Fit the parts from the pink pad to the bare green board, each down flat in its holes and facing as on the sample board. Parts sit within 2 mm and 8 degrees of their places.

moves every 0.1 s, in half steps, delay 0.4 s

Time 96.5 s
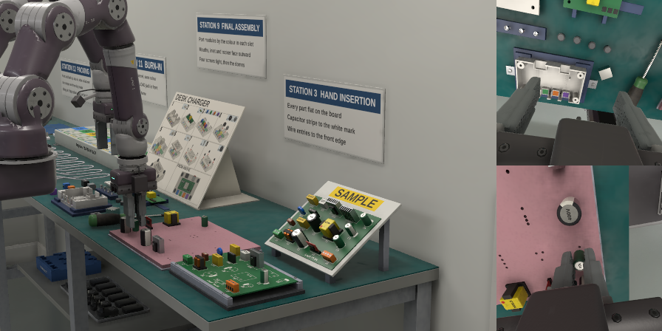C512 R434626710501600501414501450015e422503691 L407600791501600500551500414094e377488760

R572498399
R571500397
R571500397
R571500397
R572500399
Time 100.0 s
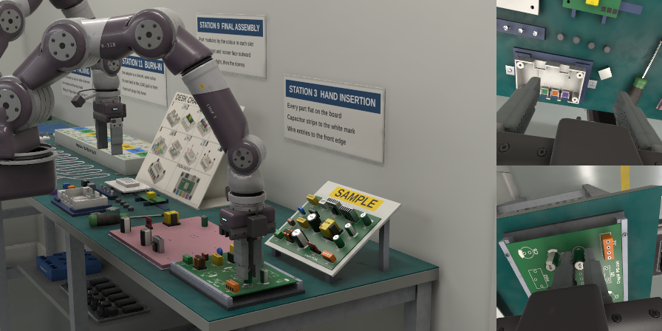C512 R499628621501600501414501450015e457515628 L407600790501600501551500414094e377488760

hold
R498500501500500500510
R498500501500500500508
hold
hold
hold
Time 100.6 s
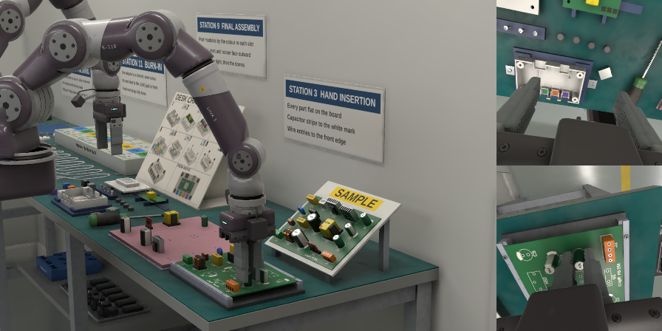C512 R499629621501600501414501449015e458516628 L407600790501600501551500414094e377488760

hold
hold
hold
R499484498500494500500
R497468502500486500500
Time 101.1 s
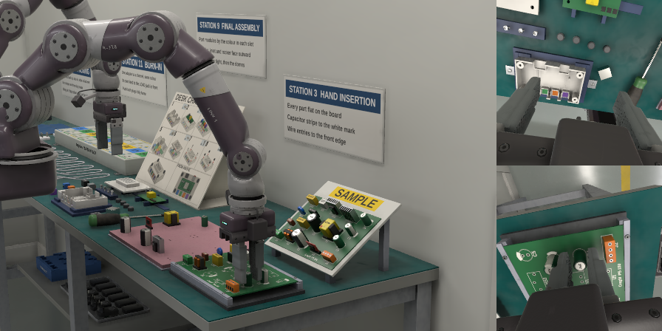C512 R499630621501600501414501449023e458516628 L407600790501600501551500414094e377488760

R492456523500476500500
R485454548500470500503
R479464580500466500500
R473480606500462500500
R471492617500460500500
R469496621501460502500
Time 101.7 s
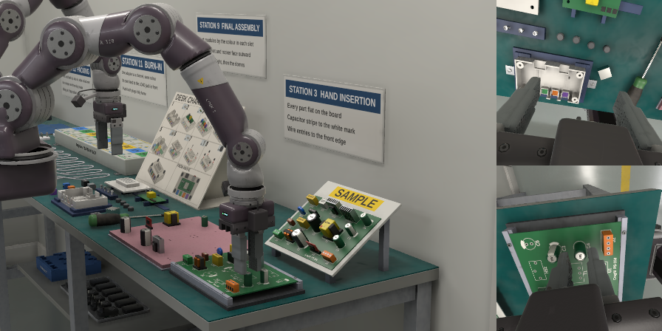C512 R498624623501600501419501441023e456512629 L407600790501600501551500414094e377488760

R468498619501460502500
R469498618503460500500
R469500618503460500500
R469500618501460502500
R471500620501460502500
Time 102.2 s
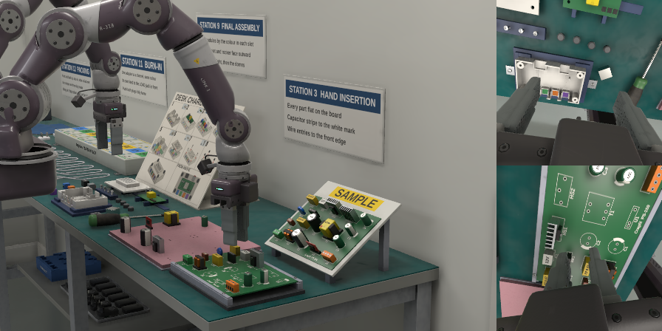C512 R492619650501600500445500417026e452505647 L407600791501600501551500414094e377488760

R471500620503460500500
R471498620502460499500
R471498620502460499500
R471500620503460500500
R471502617503462500500
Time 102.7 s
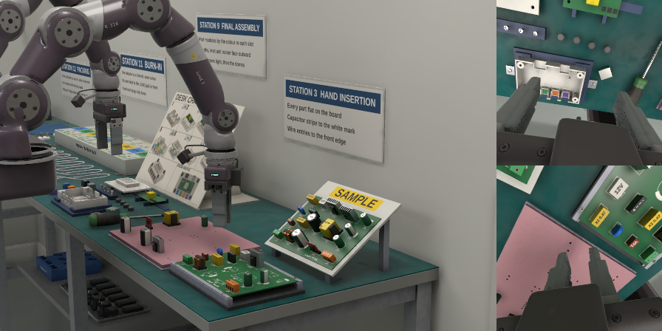C512 R484619683500600500480500402026e447505667 L407600791501600501551500414094e377488760

R472506609503460500500
R476512596501460502500
R481520573501464502500
R487528551503468500500
R493528527503474500500
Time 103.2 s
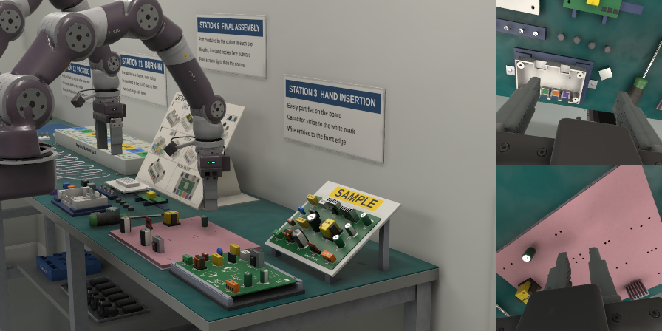C512 R476619715500600500517500401026e440510685 L407600791501600501551500414094e377487760

R497522510502482499500
R500510500502492499500
hold
R499498498
hold
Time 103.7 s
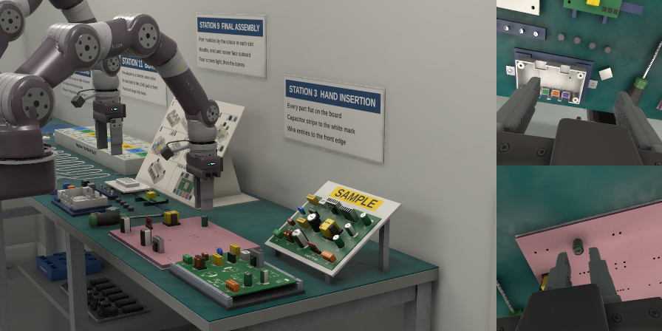C512 R471625734499600500547500412026e438520695 L407600791501600500551500414094e377487760

hold
hold
R500498497
R502498496
hold
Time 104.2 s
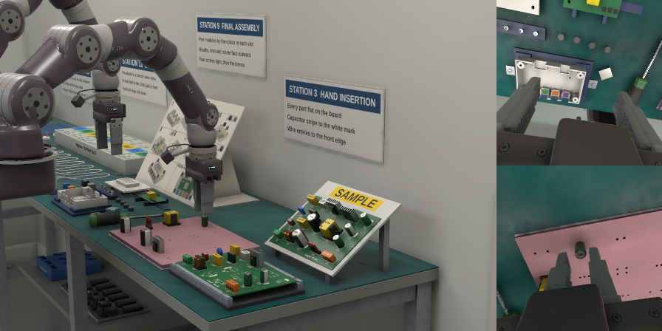C512 R471626734500600501550501414026e438521696 L407600791501600500551500414094e377487760

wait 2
R499512498
R499524498
R498526497
R499520496
R500510497
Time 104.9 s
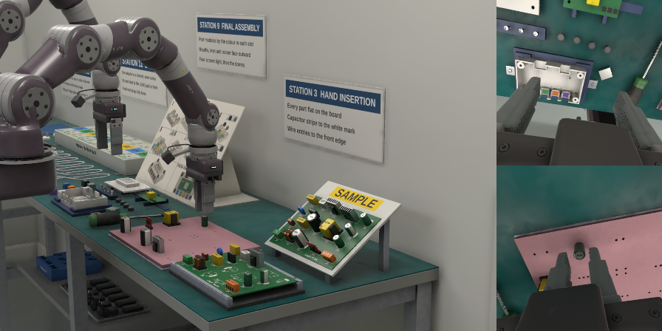C512 R472626734500600501550501414026e438521696 L407600791501600500551500414094e377487760

R499502498
hold
hold
R499498498500498500484
hold
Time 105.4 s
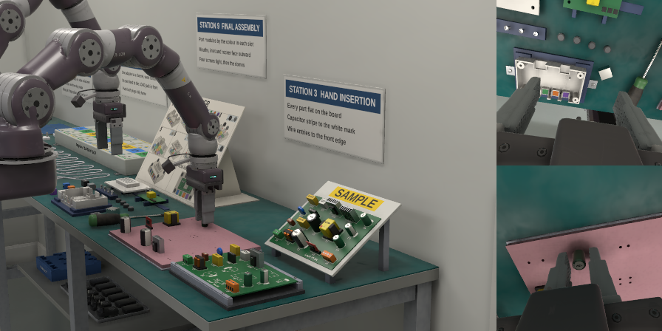C512 R472632734500600501550501414026e439525696 L407600791501600500551500414094e377487760

hold
hold
hold
hold
R500496497
R500484497500500500495
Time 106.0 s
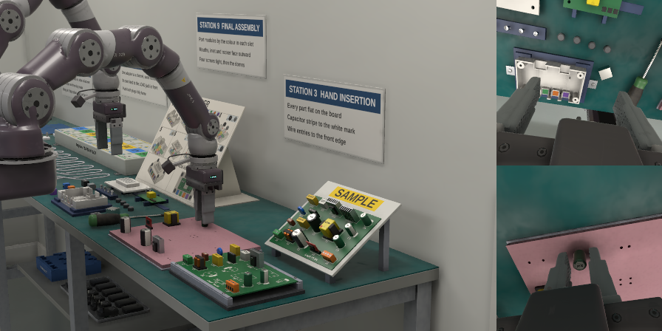C512 R471632734500600501551501414018e439525697 L407600791501600500551500414094e377487760

R499470496500502500504
R500452493500508500500
R504438482500516500500
R520444449500524500500
R534460414500532500500
R540480395500538500500
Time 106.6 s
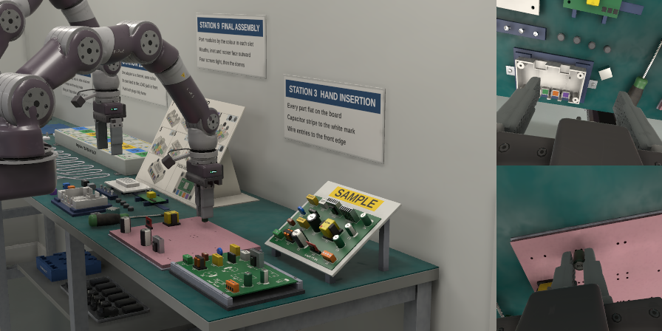C512 R472628733500600501550501413015e439523696 L407600791501600500551500414094e377487760

R542492388498542501500
R544498390498544501500
R542500391500544500500
R542500391499544498500
R541500389497544500500
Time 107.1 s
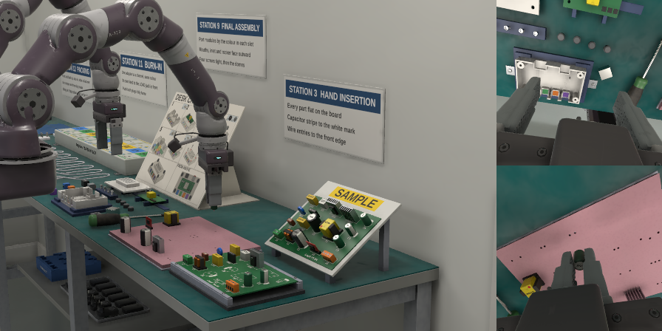C512 R479617715500600502524501403015e441510685 L407600791501600500551500414094e377488760

R541500389497544500500
R542500391499544498500
R545498391500544500500
R545498391498544501500
R544500390497544500500
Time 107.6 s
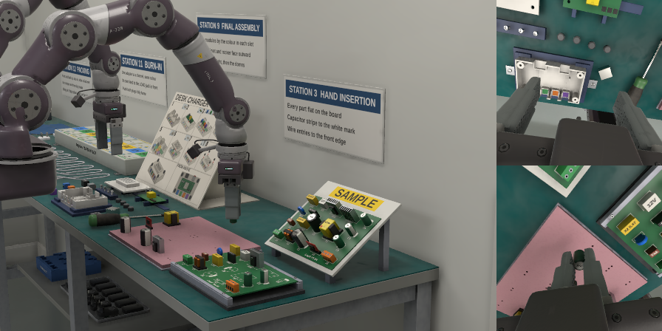C512 R491617685500600501482501402015e449507668 L407600791501600500551500414094e377488760

R542500391499544498500
R542500391499544498500
R543502392497544500500
R539512400497542500500
R532520415499536498500
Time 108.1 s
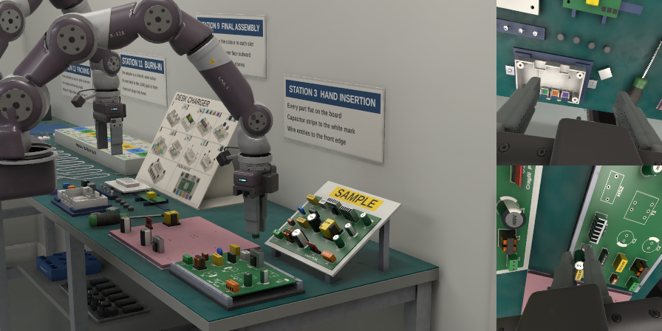C512 R504617656500600501444501417015e455509651 L407600791501600500551500414094e377488760

R523530439499528498500
R513536463499520498500
R506532484499510498500
R499522496
R498510501
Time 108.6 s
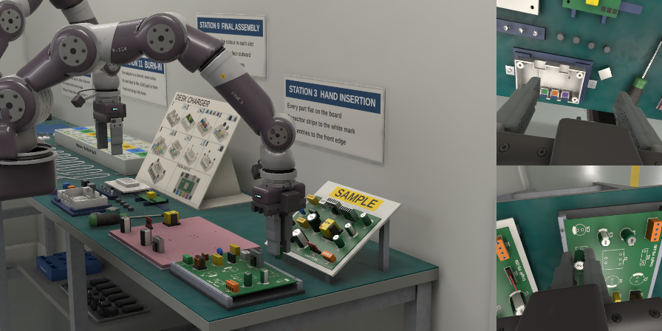C512 R514620630500600501417501444015e461517635 L407600790501600501551500414094e377488760

hold
hold
R497498500
hold
hold
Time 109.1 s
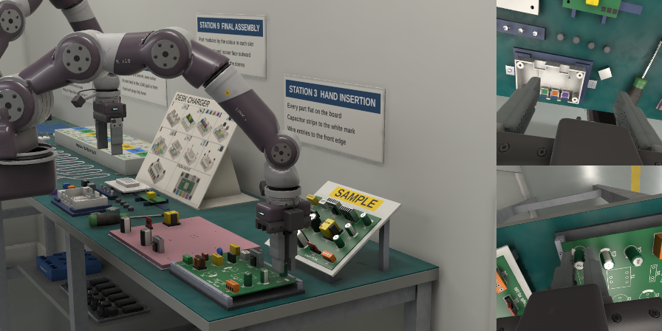C512 R516627627501600501414501449015e463524632 L407600790501600501551500414094e377488760

R497498502
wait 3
R496498501500502500500
R496502501
R497506500
R497506500
R497506500
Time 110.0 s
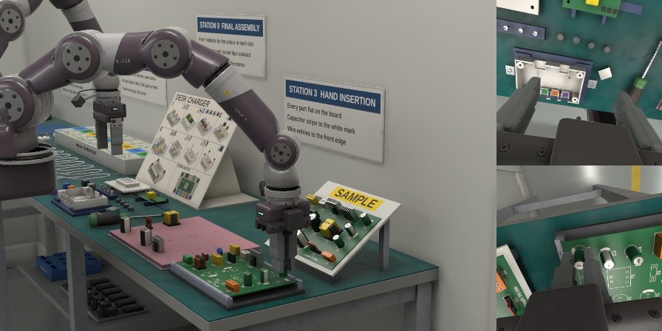C512 R516627627501600501414501449015e463524632 L407600790501600501551500414094e377488760

R498508501
R497498500
hold
R500498500
hold
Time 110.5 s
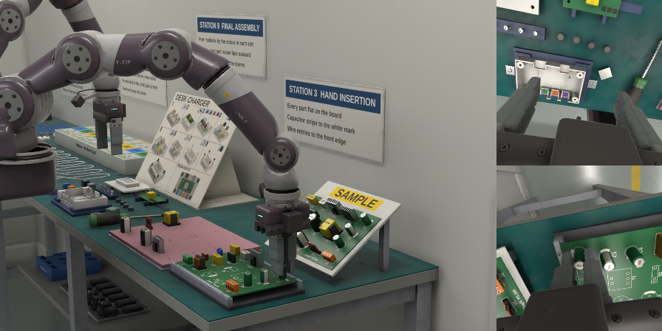C512 R515628627501600501414501450015e463525632 L407600790501600501551500414094e377488760

hold
hold
hold
R497496500
R497494500498500501500
R499498498
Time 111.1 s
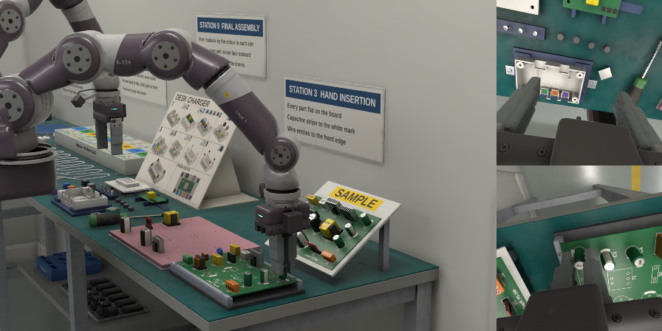C512 R515628627501600501414501450015e463525632 L407600790501600501551500414094e377488760

R500504500
R498506501
R497508500
R497510500
R498498501
hold
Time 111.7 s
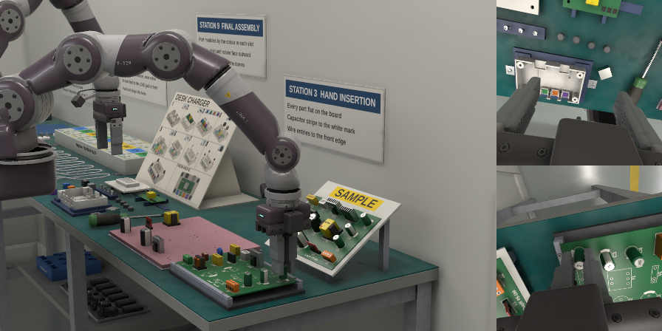C512 R515628627500600500414500450015e463525633 L407600790501600501551500414094e377488760

hold
hold
hold
hold
R497496500500496500500
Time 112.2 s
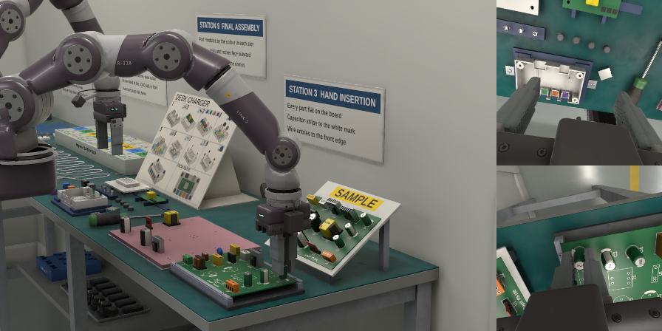C512 R516628627500600500414500450015e463525633 L407600790501600501551500414094e377488760

R497494500500490500500
R497494500502480499500
R497496500502474499500
R499496498500474500500
R497496500500480500500
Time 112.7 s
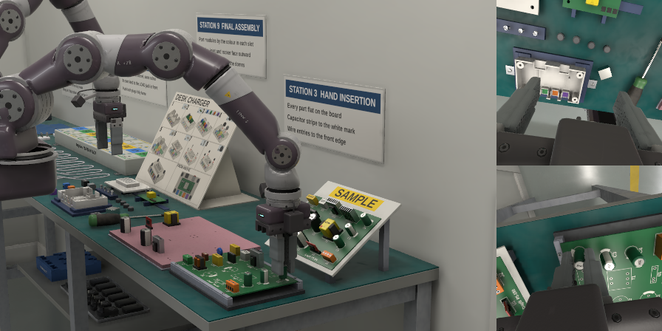C512 R515628627500600500415500448015e463525633 L407600790501600501551500414094e377488760

R498498501500490500500
hold
hold
hold
R497498500500498500500
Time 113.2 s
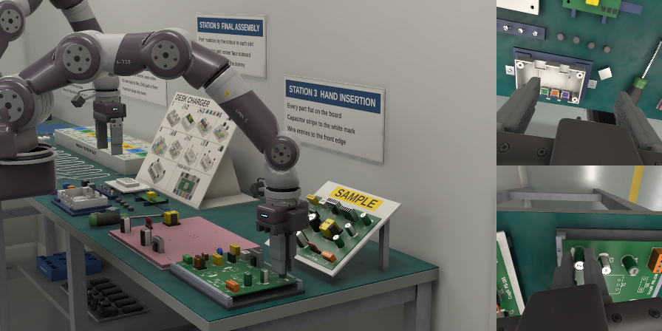C512 R515627627500600501427501432015e463524632 L407600790501600501551500414094e377488760

R497498500499496498500
R498500501500496497500
R498504501
R497506500
R497506500
R497504500
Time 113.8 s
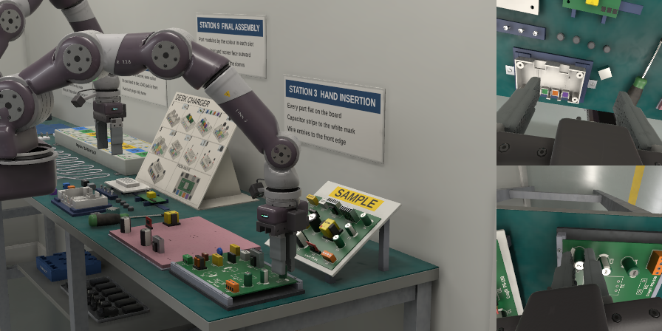C512 R516627627501600500429501430015e463524632 L407600790501600501551500414094e377488760

R497502500
hold
hold
R498500501500500500510
R498500501500500500507
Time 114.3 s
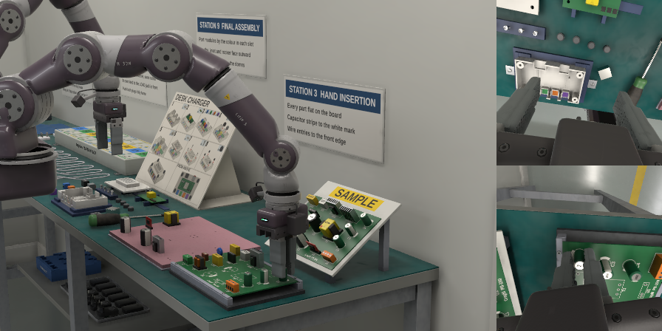C512 R515629627501600501429501430015e463525632 L407600790501600501551500414094e377488760

hold
hold
hold
hold
R497484500
R494468502500502500500
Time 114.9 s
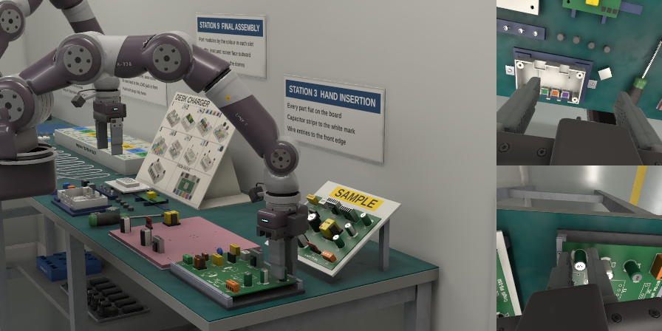C512 R516629627501600501429501430022e463526632 L407600790501600501551500414094e377488760

R481458514500504500500
R461456531500506500505
R437464553500508500500
R415478571500508503500
R407490580500508503500
R407496580501508502500
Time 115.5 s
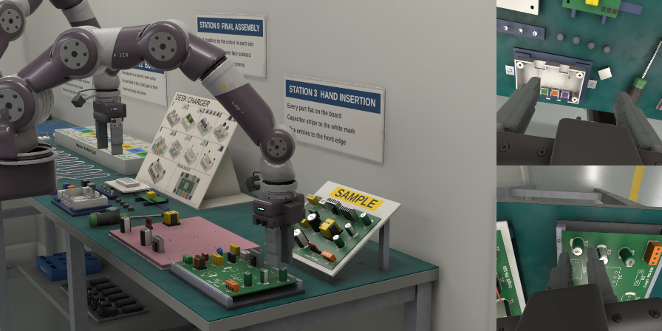C512 R513623629501600501427502431024e462520633 L407600790500600501551500414094e377488760

R407498577501508502500
R406498578501508502500
R406498578500508500500
R406498578501508502500
R407500580503508500500
